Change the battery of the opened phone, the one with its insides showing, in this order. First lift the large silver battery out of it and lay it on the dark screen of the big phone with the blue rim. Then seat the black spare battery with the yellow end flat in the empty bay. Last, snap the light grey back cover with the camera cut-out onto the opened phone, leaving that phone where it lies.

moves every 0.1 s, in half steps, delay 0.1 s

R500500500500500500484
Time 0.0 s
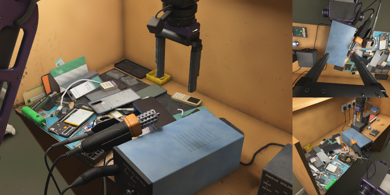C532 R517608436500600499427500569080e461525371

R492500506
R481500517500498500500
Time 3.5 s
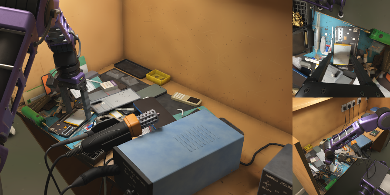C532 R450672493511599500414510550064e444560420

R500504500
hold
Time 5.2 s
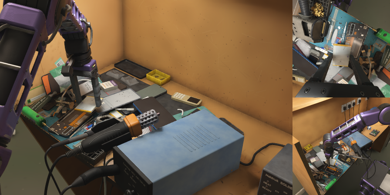C532 R460661496509600502406508534056e452556417

R607484516500450504500
R604494506500450504500
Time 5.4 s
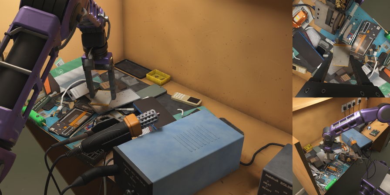C532 R472658498507600503402506516056e460559415

R600508496500448504500
R598518488502448506500
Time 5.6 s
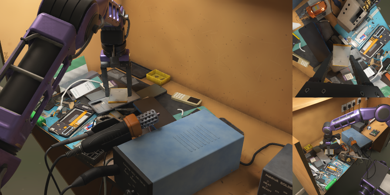C532 R483657499504600504400504497056e467562415

R587520485502452506500
R575518485500458504500
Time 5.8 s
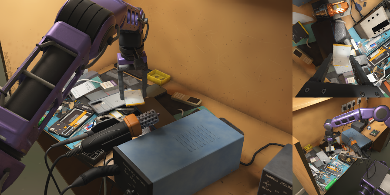C532 R494659498501600505403502478056e474567413

R552512492500470500500
R534508495500480500500
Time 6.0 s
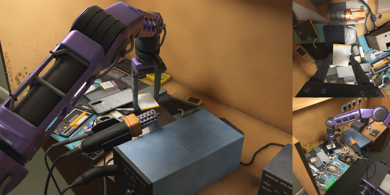C532 R502661496498600505408500462056e480571412

R518502495
R506502498
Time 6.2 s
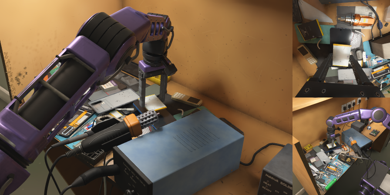C532 R506662495497600505411500455056e481573412

hold
hold
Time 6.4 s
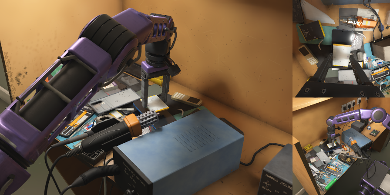C532 R507662495497600505411500454056e482574412

hold
R500504500
R500510500500498500500
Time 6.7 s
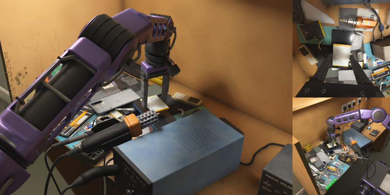C532 R507662495497600505411500454056e482574412

R500512500
R502510500
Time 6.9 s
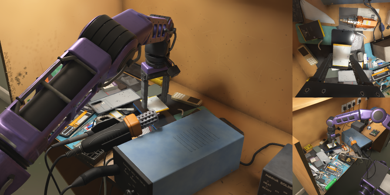C532 R507663495497600505412500453056e482574412

R502510500500500502500
R502510500
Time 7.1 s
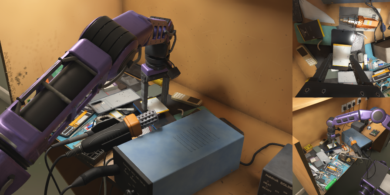C532 R507664495497600505412500453056e482575412

R502510500
R502510500
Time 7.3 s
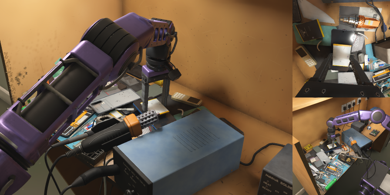C532 R507666495496600505412499453056e483576412

R500512500
R500510500500498500500
